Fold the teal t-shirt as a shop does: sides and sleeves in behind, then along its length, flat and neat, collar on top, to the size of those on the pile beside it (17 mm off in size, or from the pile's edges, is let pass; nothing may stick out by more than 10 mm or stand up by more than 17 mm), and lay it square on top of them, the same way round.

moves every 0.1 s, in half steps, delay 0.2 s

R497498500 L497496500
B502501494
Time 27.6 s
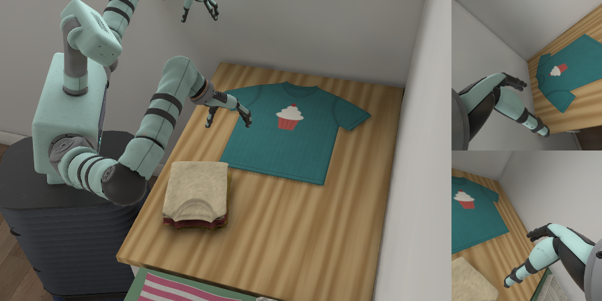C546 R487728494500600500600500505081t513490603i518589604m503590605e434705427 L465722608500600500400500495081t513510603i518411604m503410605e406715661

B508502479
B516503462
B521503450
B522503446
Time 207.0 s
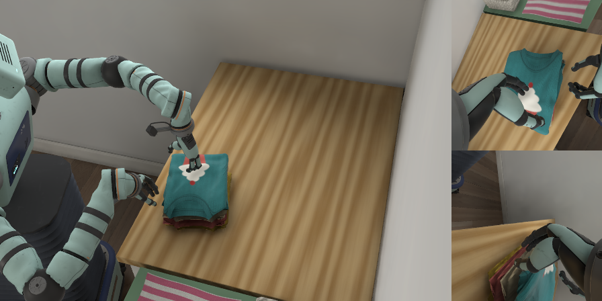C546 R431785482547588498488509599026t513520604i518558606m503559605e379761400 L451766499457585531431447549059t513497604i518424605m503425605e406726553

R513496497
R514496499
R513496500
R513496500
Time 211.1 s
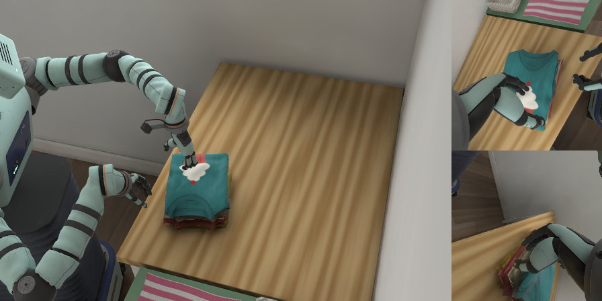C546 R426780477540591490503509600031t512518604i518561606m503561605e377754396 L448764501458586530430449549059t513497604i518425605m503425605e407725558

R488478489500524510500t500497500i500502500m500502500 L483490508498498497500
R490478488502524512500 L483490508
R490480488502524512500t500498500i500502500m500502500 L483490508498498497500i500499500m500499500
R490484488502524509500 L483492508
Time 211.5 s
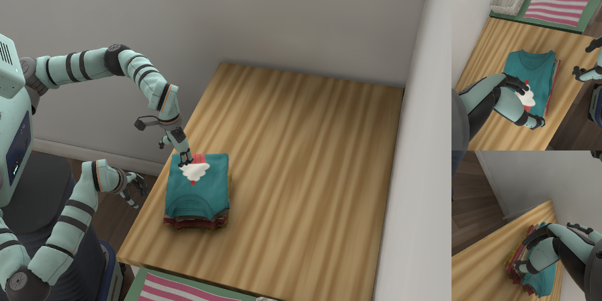C546 R423776474530594484521510597035t512516604i518563606m503563605e376748394 L445762502460588528427452549060t513497604i518424605m503424605e407724564

R490484488502524509500t500498500i500502500m500502500 L482492509498498497500t500501500
R490484488503524510500 L481494508498498497500
R491484489503524507500t501497500i500502500m500502500 L483494508498498497500
R491484489503524507500m500502500 L483494508
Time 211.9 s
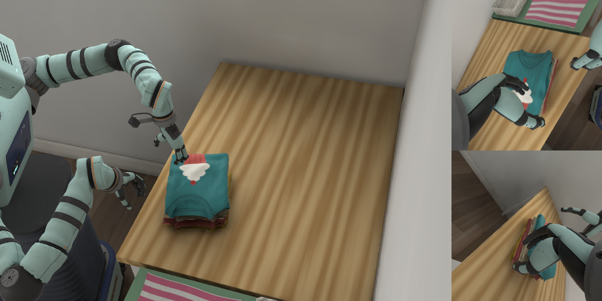C546 R421772470519596481538511592039t512514604i518565606m503565605e375742393 L442761503462589526426454549061t513497604i518424605m503423605e407723568

R491486489503524507500t500498500i500502500m500502500 L482494509498500497500t500501500i500499500m500499500
R491486489505524506500t500498500m500502500 L482494509498498497500
R490486490505524506500t500498500i500502500m500502500 L482492509498498497500
R491486489505524506500t500498500i500502500m500502500 L482492509498498497500
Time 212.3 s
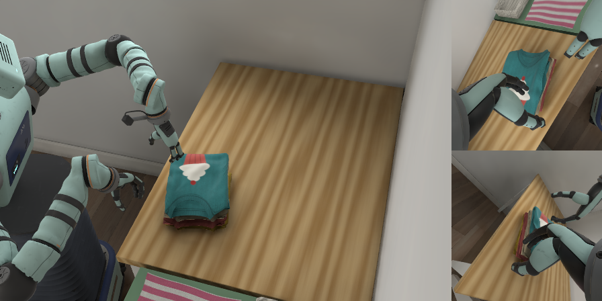C546 R419770467509598481554511584044t513511604i518567606m503567605e372738391 L438761504464590524424457549062t513498604i518423605m503423605e406722573

R493486491505524506500t500498500i500502500m500502500 L482494509
R493486491504524505500t500498500i500502500m500502500 L482496509499498498500
R491488489504524505500t500498500i500502500m500502500 L482496509498498497500t500501500i500499500
R491488489505526503500t500498500i500502500m500502500 L483494511498498497500
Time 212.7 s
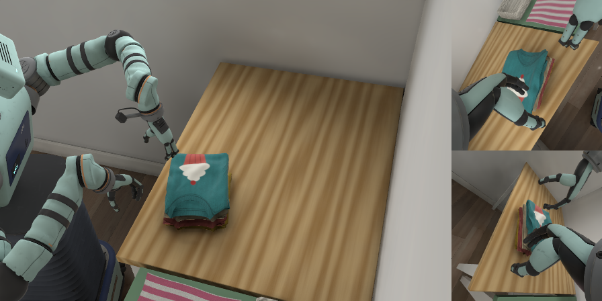C546 R417767465501599485568510572048t513509604i518569606m503570605e370735389 L435760506465591522422459548063t513499604i518423605m503423605e406721577

R493488491505526503500t500498500i500502500m500502500 L480494511498498497500m500499500
R493490491505524503500t500497500i500502500m500502500 L480494511498496497500
R493492491505524503500i500502500 L482496512498496497500
R494492492505524503500t500498500i500502500m500502500 L483496511
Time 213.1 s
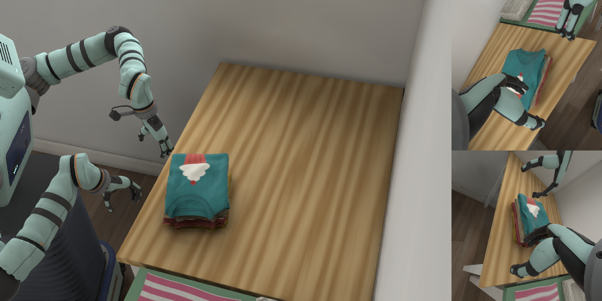C546 R416765462495599489581510558052t513507604i518572606m503572605e367731388 L431759508468593520421462548064t512499604i518422605m503422605e405720581

R493492495502520503500t500498500i500502500m500502500 L483496508499498498500
R493492495501516502500 L488496507
R496494495503514500500t500498500i500502500m500502500 L489498506499500498500
R498494497503510500500 L491498505
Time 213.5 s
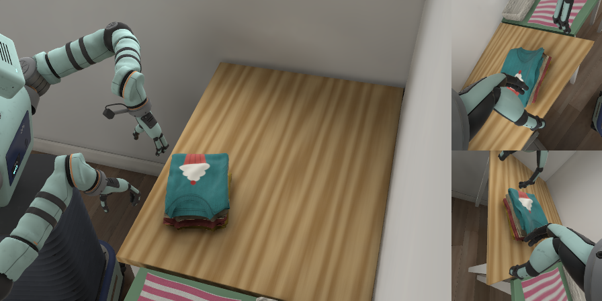C546 R414764460491599494589511544057t513505604i518574606m503574605e365729387 L428759510469593518419464546065t512500604i518422605m503422605e404719585

R496496498500506500500 L494496505500498497500
R496496501500504500500 L495496504
L497496502500500500500
hold
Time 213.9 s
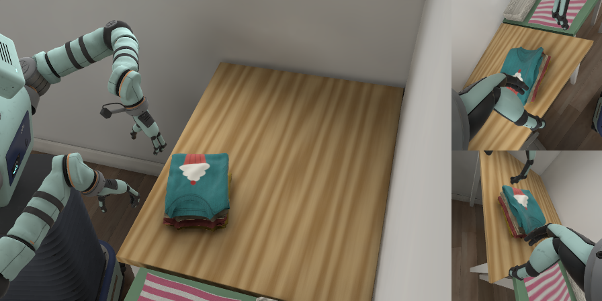C546 R414764459490599496593510536060t512503604i518576606m503576605e363728387 L426759510470594517418466546065t512500604i518422605m503422605e403718586

hold
R498498501
hold
hold
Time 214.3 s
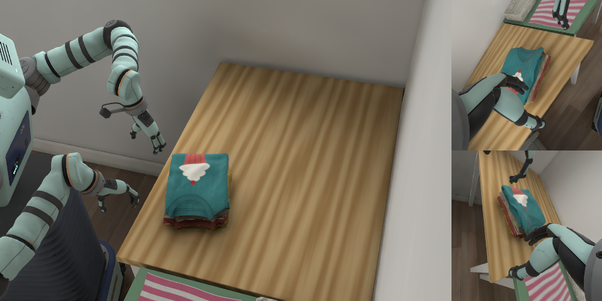C546 R414764459490599496593510535060t512503604i518576606m503576605e363728387 L426759510470594517418466546065t512500604i518422605m503422605e403718586

hold
hold
hold
hold
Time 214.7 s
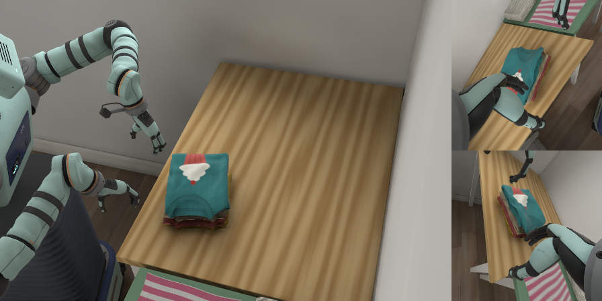C546 R414764459490599496593510535060t512503604i518576606m503576605e363728387 L426759510470594517418466546065t512500604i518422605m503422605e403718586

hold
hold
hold
hold
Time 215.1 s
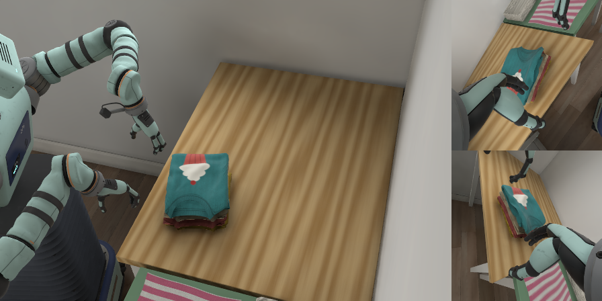C546 R414764459490599496593510535060t512503604i518576606m503576605e363728387 L426759510470594517418466546065t512500604i518422605m503422605e403718586

done
